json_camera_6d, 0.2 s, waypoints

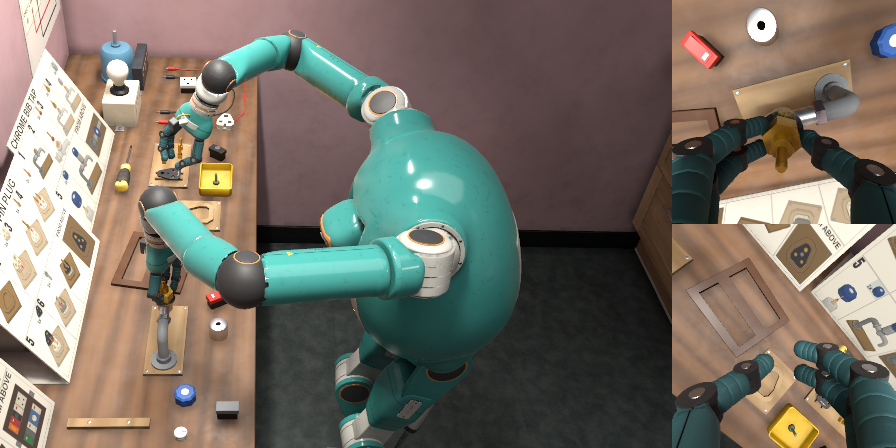R -363 -146 1854, -50 70 51, -72 -66 20, 17, tips 0 -17 145, 12 17 147, -12 16 146. L -353 139 1692, -9 75 66, -23 63 -74, 26, tips 0 22 146, 12 -21 147, -12 -21 147. Base. Camera 1381, 8 -75 -66
{"right": {"position": [-0.363, -0.146, 1.854], "rotation": [-0.480, 0.270, -0.835, -0.722, -0.662, 0.201], "gripper": 0.017, "thumb": [0.000, -0.017, 0.145], "index": [0.012, 0.017, 0.147], "middle": [-0.012, 0.016, 0.146]}, "left": {"position": [-0.353, 0.139, 1.692], "rotation": [0.968, 0.224, -0.116, -0.234, 0.626, -0.743], "gripper": 0.026, "thumb": [0.000, 0.022, 0.146], "index": [0.012, -0.021, 0.147], "middle": [-0.012, -0.021, 0.147]}, "base": [0.000, 0.000, 0.000]}

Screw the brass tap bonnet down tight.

{"right": {"position": [-0.363, -0.146, 1.854], "rotation": [-0.480, 0.270, -0.835, -0.722, -0.661, 0.202], "gripper": 0.017, "thumb": [0.000, -0.018, 0.145], "index": [0.012, 0.017, 0.147], "middle": [-0.012, 0.016, 0.146]}, "left": {"position": [-0.354, 0.139, 1.694], "rotation": [0.898, 0.349, -0.267, -0.430, 0.568, -0.702], "gripper": 0.010, "thumb": [0.000, 0.011, 0.141], "index": [0.012, -0.014, 0.144], "middle": [-0.012, -0.014, 0.144]}, "base": [0.000, 0.000, 0.000]}
